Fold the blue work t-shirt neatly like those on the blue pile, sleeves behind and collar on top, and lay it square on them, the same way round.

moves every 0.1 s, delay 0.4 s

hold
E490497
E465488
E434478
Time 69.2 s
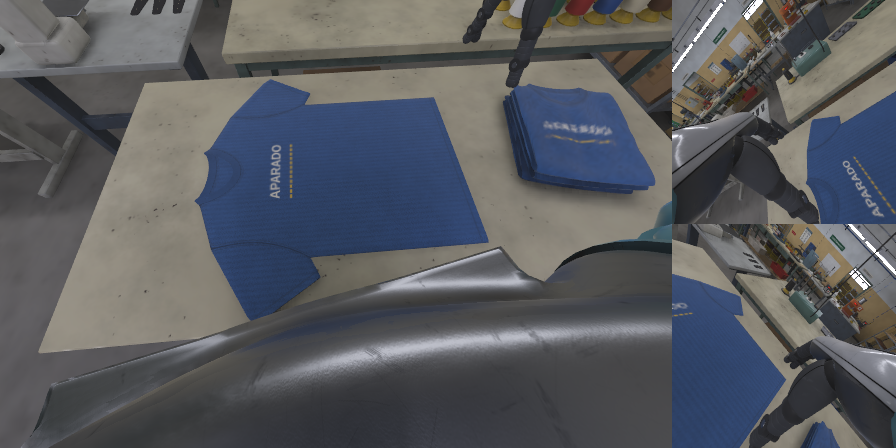C566 R561552347500600500472500596096t515488623i521606624m504606625e618549296 L453522338500600500528500404096t515512623i521394624m504394625e404499274 E484566

E413471
E412471
E433478
hold
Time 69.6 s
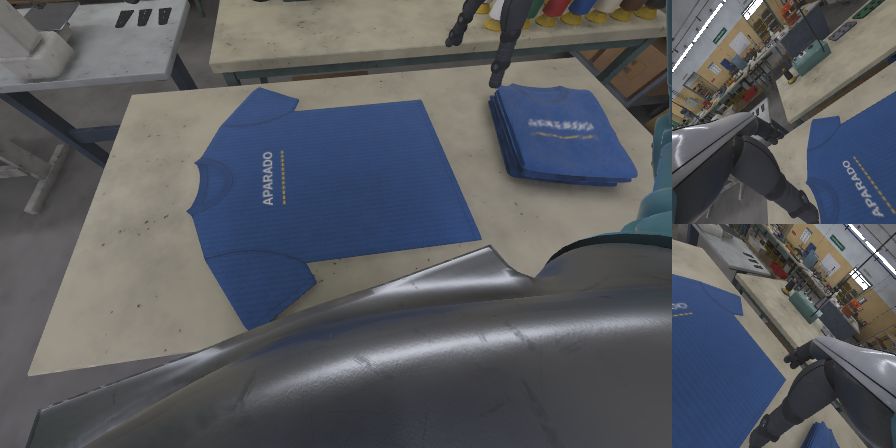C564 R552552351500600500464500593096t515488623i521606624m504606625e612549305 L445522333500600500536500407096t515512623i521394624m504394625e401499265 E479564

hold
hold
hold
hold
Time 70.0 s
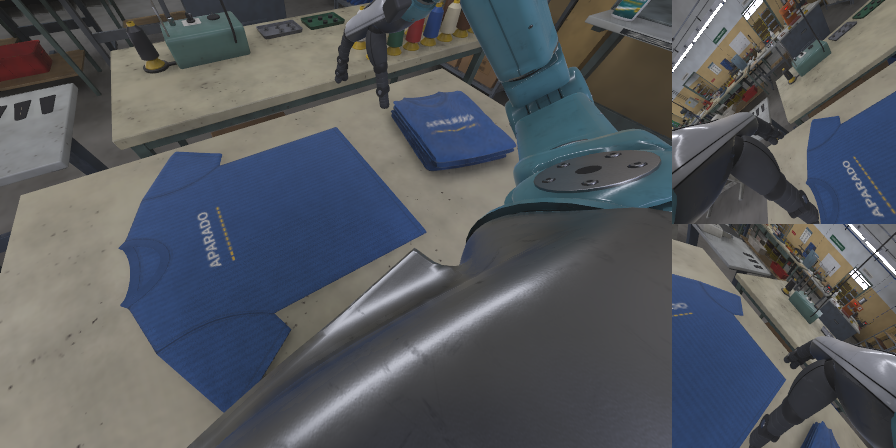C558 R509554360500600500434500575096t515488623i521606624m504606625e582551337 L415524306500600500566500425096t515512623i521394624m504394625e397501227 E459558

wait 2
B500499495
B499496481
B499492463
B498489451
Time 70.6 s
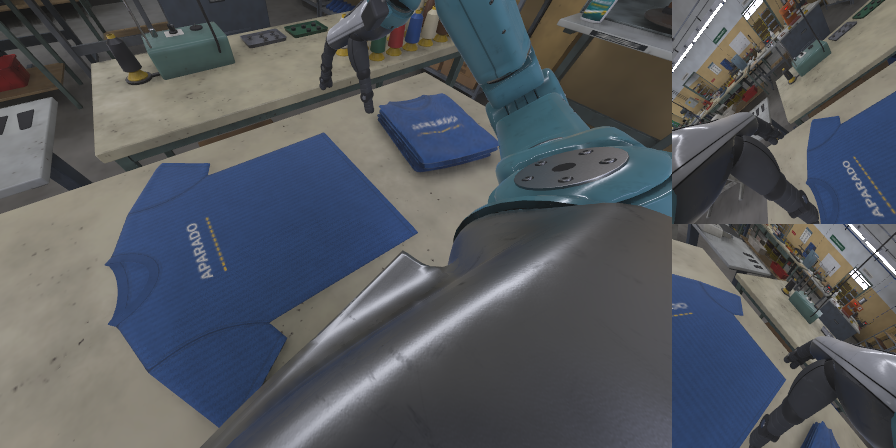C557 R505554360500600500432500573096t515488623i521606624m504606625e578551339 L413524303500600500568500427096t515512623i521394624m504394625e398501224 E457557

B498488448
B498489454
B499493469
B500498488
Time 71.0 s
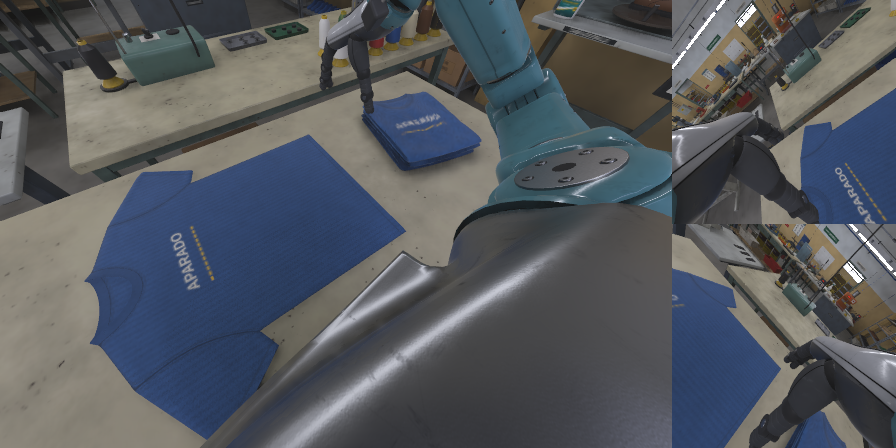C557 R505554360500600500432500573096t515488623i521606624m504606625e576551340 L413524303500600500568500427096t515512623i521394624m504394625e397501221 E457557

hold
hold
hold
hold
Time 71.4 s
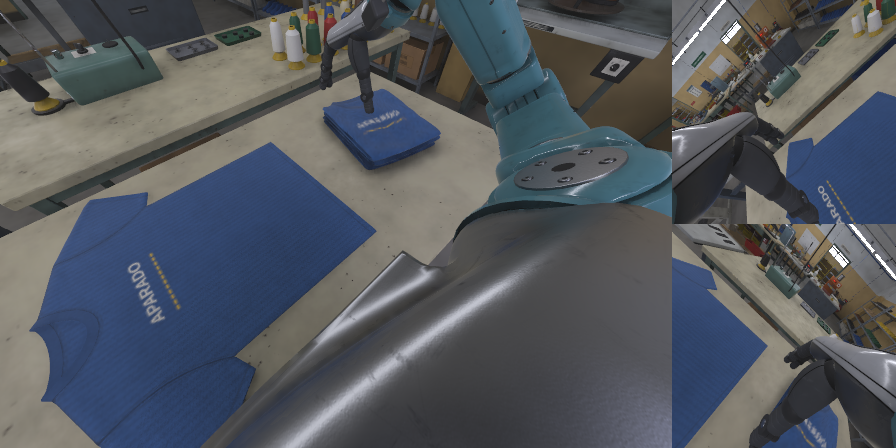C557 R505554360500600500432500573096t515488623i521606624m504606625e577551339 L413524303500600500568500427096t515512623i521394624m504394625e397501223 E457557

hold
hold
E503500
E520499
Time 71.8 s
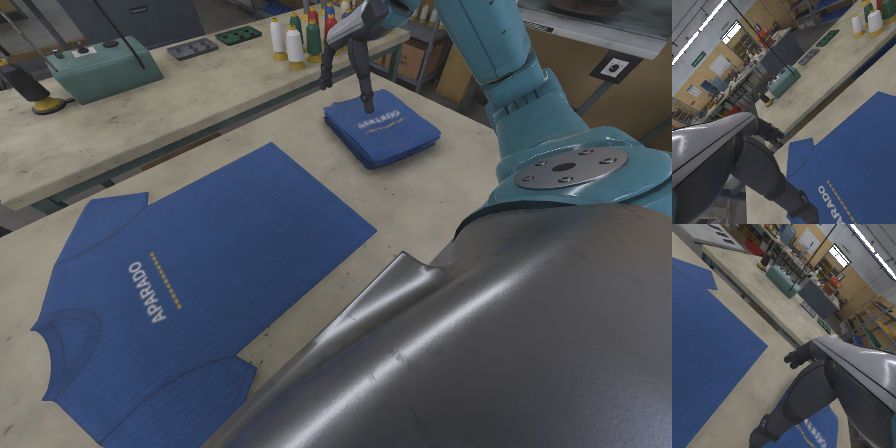C557 R505554360500600500432500573096t515488623i521606624m504606625e578551339 L413524303500600500568500427096t515512623i521394624m504394625e397501224 E457557

E550497
E584494
E609493
E619492
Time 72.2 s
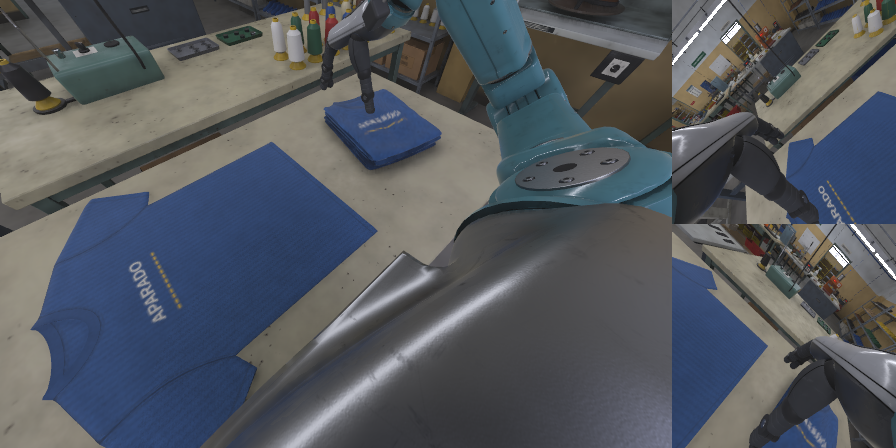C557 R506554360500600500433500574096t515488623i521606624m504606625e579551339 L413524304500600500567500426096t515512623i521394624m504394625e397501225 E458557

E611493
E586494
E551496
hold
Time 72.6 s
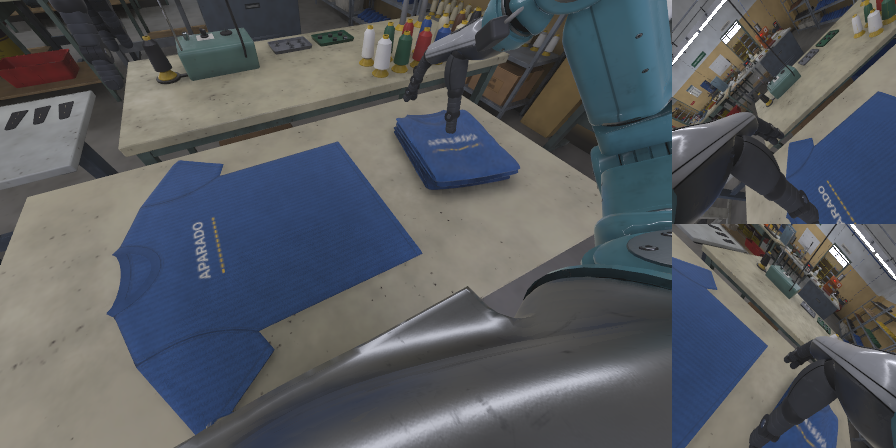C556 R551554349500600500464500593096t515488623i521606624m504606625e612552303 L444524330500600500536500407096t515512623i521394624m504394625e401501262 E479556

hold
hold
hold
hold
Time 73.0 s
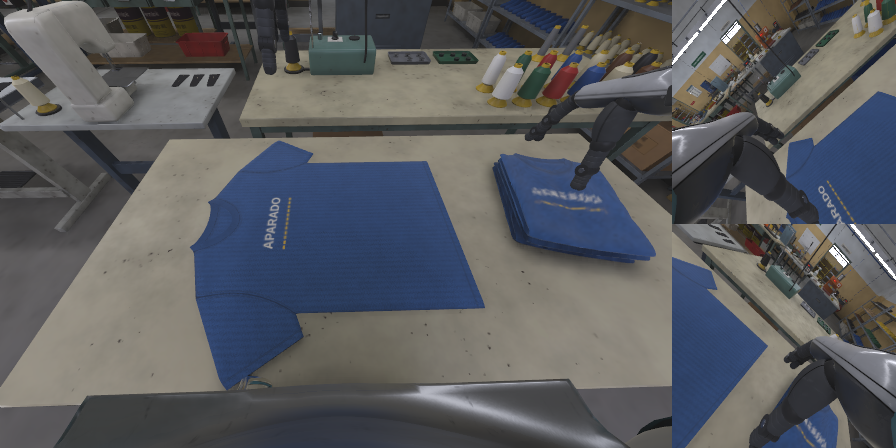C554 R588555323500600500499500600096t515488623i521606624m504606625e629552259 L482525343500600500502500400096t515512623i521394624m504394625e417502294 E499554

hold
R499502505t500503501i500497501m500497500 L495504503t500497501i500503501m500503500
R498504510t500508501i500492501m500491500e499498504 L489509506t500492501i500508501m500509500
R497507517t500512501i500489501m500488500e498497506 L483515509t500488501i500511501m500512500
R497510521t500512500i500488500m500488500e495502510 L479519511t500488500i500512500m500512500
R496514526t500511500i500489500m500488500 L474524515t500489500i500511500m500512500
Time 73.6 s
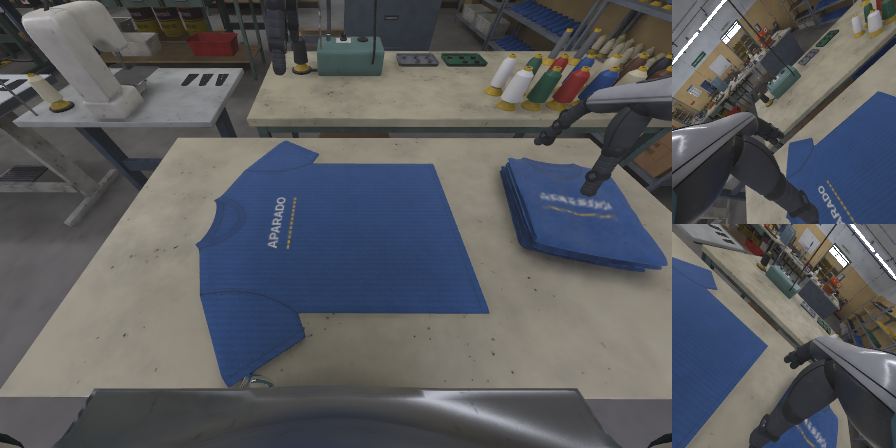C554 R590555322500600500500500600096t515488623i521606624m504606625e630552257 L484525343500600500500500400096t515512623i521394624m504394625e418502296 E500554

R495516529t500502500i500499500m500499500 L470529517t500498500i500501500m500501500
R495517530t500513500i500492500m500495500 L469531518t500487500i500508500m500505500
R495518529t500505500i500496500m500496500 L470531517t500495500i500504500m500504500
R496519528i500497500 L471531516i500503500
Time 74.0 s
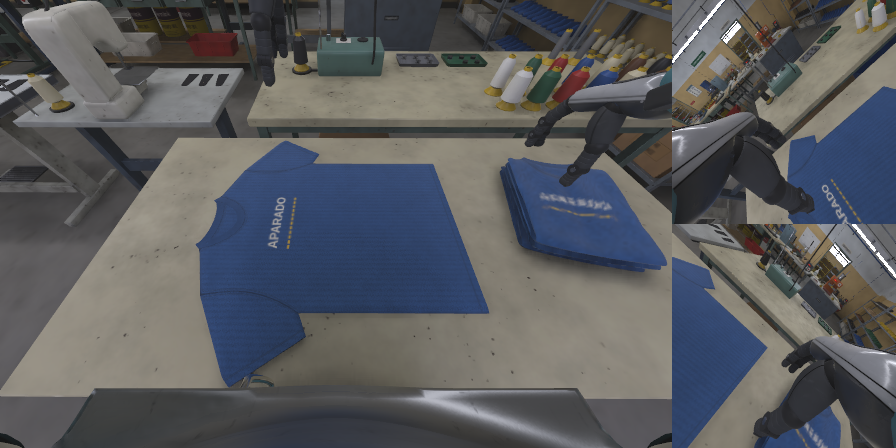C554 R589558328500600500500500600079t515500624i521593626m504594625e628552260 L477530347500600500500500400079t515500624i521407626m504406625e413506296 E500554

R496520527t500506500i500497500m500497500 L472532516t500494500i500504500m500503500
R495521526t500499500i500499500 L473533516t500501500i500501500
R495522525 L473534515e485516493
R496522524i500501500 L474534515i500498500
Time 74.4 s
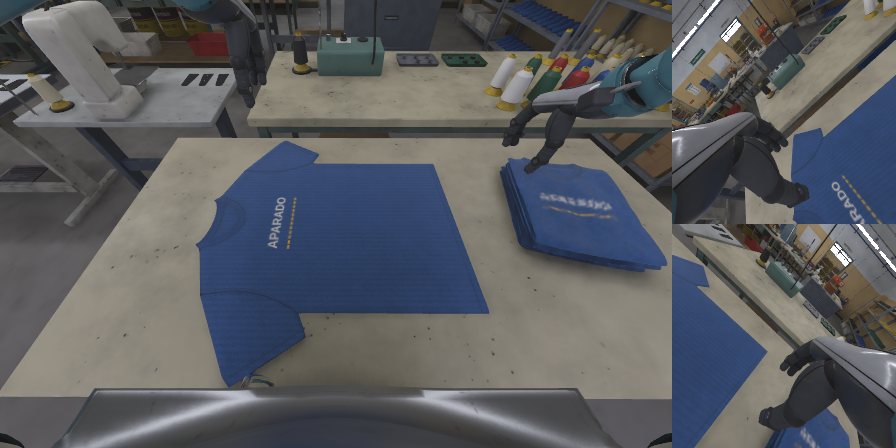C554 R587565341500600499500501600061t515511625i521585626m504587625e623557268 L464543354500600500500500400061t515489625i521415626m504413625e403515294 E500554

R497522523e486513510 L476534514
R496523522 L477535514
R496525522 L477536514
R497525521 L478536514
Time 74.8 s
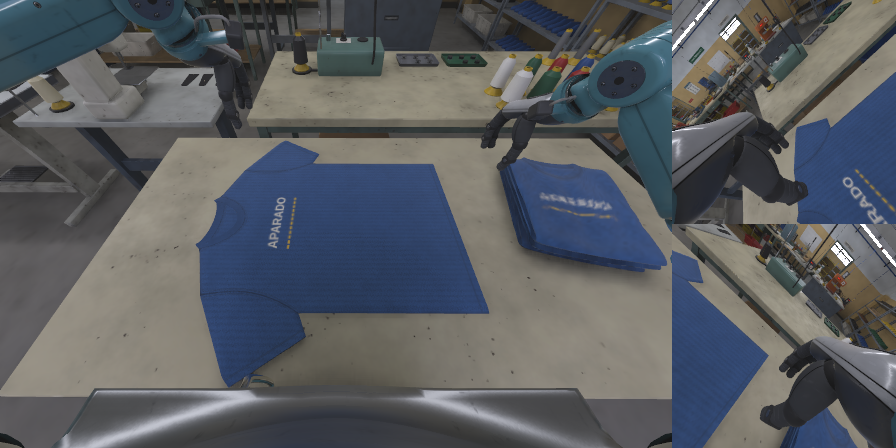C554 R585574352500600499500501600058t515511625i521583626m504585625e618561274 L453557361500600500500500400058t515489625i521417626m504416625e396523291 E500554

R497525519 L479536513
R497525518 L480536513
R497526518 L480537512e499513499
R497527517 L481538512
